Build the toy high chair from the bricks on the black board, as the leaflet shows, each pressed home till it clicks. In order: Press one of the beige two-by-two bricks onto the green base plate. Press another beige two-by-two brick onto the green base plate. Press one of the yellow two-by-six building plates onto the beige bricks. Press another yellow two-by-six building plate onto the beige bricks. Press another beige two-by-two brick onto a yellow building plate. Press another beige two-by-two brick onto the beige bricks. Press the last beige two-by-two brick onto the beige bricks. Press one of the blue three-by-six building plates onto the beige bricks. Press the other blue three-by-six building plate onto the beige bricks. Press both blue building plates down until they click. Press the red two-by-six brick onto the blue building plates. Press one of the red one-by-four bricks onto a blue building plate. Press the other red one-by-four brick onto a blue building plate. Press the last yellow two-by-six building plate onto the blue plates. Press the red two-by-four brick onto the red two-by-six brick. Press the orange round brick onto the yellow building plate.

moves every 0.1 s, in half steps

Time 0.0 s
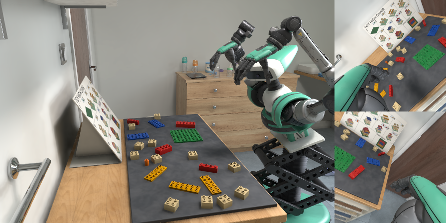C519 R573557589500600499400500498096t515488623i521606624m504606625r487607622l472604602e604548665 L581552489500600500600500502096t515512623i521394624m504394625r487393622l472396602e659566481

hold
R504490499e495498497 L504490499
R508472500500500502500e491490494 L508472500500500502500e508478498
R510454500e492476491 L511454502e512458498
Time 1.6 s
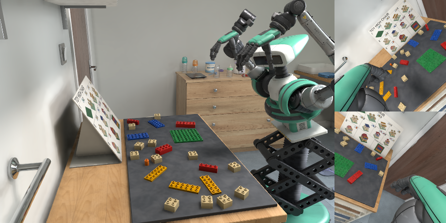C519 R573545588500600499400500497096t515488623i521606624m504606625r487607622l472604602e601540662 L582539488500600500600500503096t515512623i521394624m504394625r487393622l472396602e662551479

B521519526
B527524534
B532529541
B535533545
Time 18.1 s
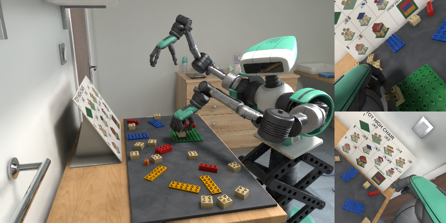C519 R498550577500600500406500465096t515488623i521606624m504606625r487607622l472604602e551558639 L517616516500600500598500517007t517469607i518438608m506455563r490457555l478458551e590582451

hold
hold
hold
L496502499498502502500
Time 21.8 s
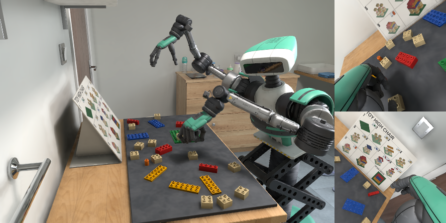C519 R498550576500600500406500465096t515488623i521606624m504606625r487607622l472604602e551558639 L526612477499600500596501528011t518472607i517434608m506457573r490460563l479460556e616583432

L535502364500486498500r500500502l500500502
L535504364500486500500r500500502
L535504366500488500500r500500502l500500502
L535506366500488498500
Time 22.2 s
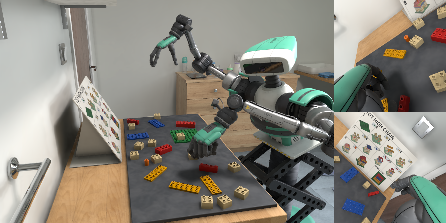C519 R498550576500600500406500465096t515488623i521606624m504606625r487607622l472604602e551558639 L532612452499600500593501536011t517472607i517434608m506457574r490460565l478460558e633586426

L535508366498488498500
L533508366498488500500e554500495
L534510370500488500500e549498498
L532510379500488500500
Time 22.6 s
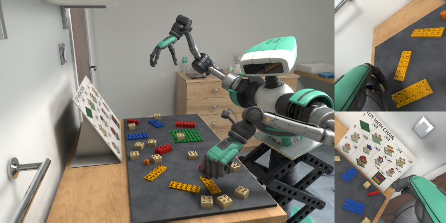C519 R498550576500600500406500465096t515488623i521606624m504606625r487607622l472604602e551559639 L540614422500600500590500544011t517472607i517434608m506457574r490460566l478461559e645587425

L524512409498490500500
L516516441498494500500
L506510472
hold
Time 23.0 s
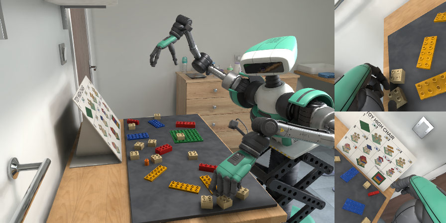C519 R498550576500600500406500465096t515488623i521606624m504606625r487607622l472604602e551558639 L544617408500600500588500548011t517472607i517434608m506457574r490460566l478461559e648587425

hold
hold
L500506500
L500514498
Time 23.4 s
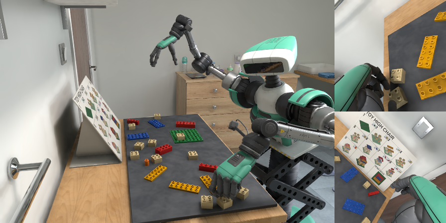C519 R498550577500600500406500465096t515488623i521606624m504606625r487607622l472604602e551558639 L544618408500600500588500548011t517472607i517434608m506457574r490460566l478461559e649587425

L500520498
L500516498
L500512500
L500508500
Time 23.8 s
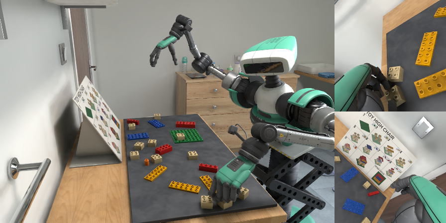C519 R498550576500600500406500465096t515488623i521606624m504606625r487607622l472604602e551558639 L544621407500600500588500548011t517472607i517434608m506457574r490460566l478461559e649588425

hold
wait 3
Lt500495500i501505500
hold
Li501505500
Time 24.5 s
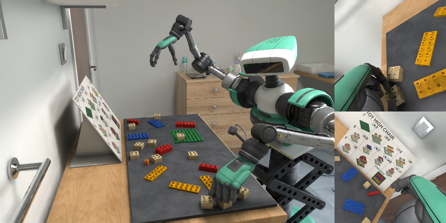C519 R498550576500600500406500465096t515488623i521606624m504606625r487607622l472604602e551558639 L544621407500600500588500548008t517470607i518437608m506457574r490460566l478461559e649588425

L502502500t500499499i500502499
L502502500t501495496i501506496m500500498r500500497l501500498
Lt501490494i501510494m500500497
L500494500t501489495i502510495m500500497r500500497l501500497
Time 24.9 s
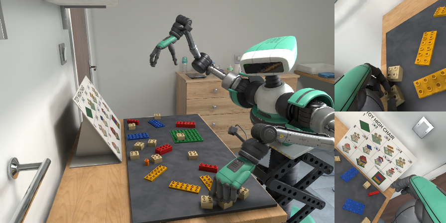C519 R498550576500600500406500465096t515488623i521606624m504606625r487607622l472604602e551558639 L544621407500600500588500548007t518469606i518438607m506456572r490460564l479460557e649588425

L500482502t501491496i502509496m500500497r500500497
L498464511t500494497i501506497m500500497r500500497l501500498
L494448528500502500500t500496498i500504498m500500497r500500497l500500498
L486440558500504500500m500500497r500500497l500500498
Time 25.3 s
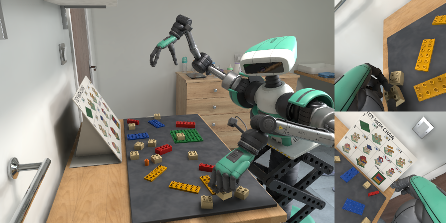C519 R498550576500600500406500465096t515488623i521606624m504606625r487607622l472604602e551558639 L543615410500600500588500548007t518469606i518438608m506456568r490460561l479460555e648587425

L476444593500506500500m500500497l500500498
L472460618500508500500m500500497r500499497l500499498e462482502
L468472629500510500500t500495497i501506497m500500497l500499498
L468480631502512500500t500494497i501507497m500499498
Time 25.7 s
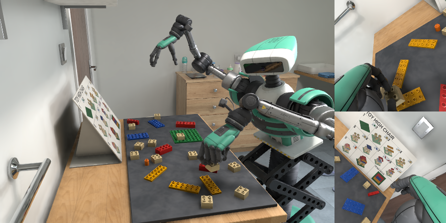C519 R498550577500600500406500465096t515488623i521606624m504606625r487607622l472604602e551558639 L537606435500600499591501542007t518469606i518438608m507456564r491459557l479459552e640584426

L468488631502512500500t501493496i502508496m500499498r499499499l500499499
L468494631502510500500t501491496i502509496
L468498631500510500500t501490495i502510495r499499499e428488517
L468498631500510500500i502511494r500498499e423482524
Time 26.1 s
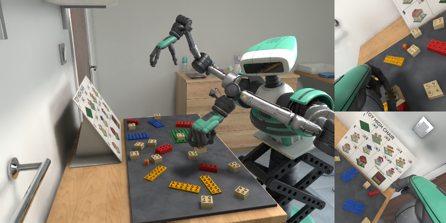C519 R498550576500600500406500465096t515488623i521606624m504606625r487607622l472604602e551558639 L531605462500600500594501535008t518469606i518438608m507455563r490458556l478459551e626583428

L468500631500510500500t501488495i502512494e419484531
L468502631502510500500e416486538
L468508631502512500500t500492496i501509496e415492544
L468508629500512500500t500495497i501506497e415490552
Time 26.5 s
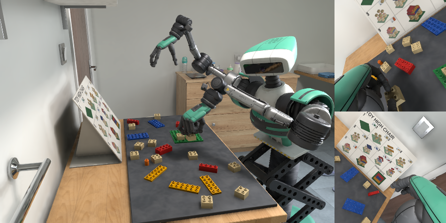C519 R498550576500600500406500465096t515488623i521606624m504606625r487607622l472604602e551559639 L524606488500600500596500528008t518469607i518438608m507455563r490457556l478459551e609580436

L468508629500510500500e419488560
L470512631500510502500e420492568
L468516631502510502500e424494575
L469522627502510502500t500493497i501507497e430500578
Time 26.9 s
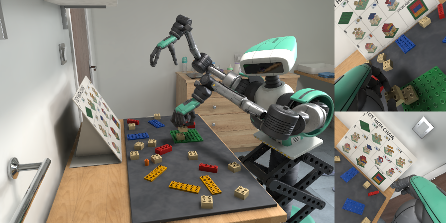C519 R498550576500600500406500465096t515488623i521606624m504606625r487607622l472604602e551559639 L518608512500600500597500522008t518469607i518438608m507455563r490457556l478459551e592578450

L472526618500510502500t500492496i501508496e439500580
L479532594500508502500t500491496i501510495
L486536560t500490495
L493530526t501489495i503512494
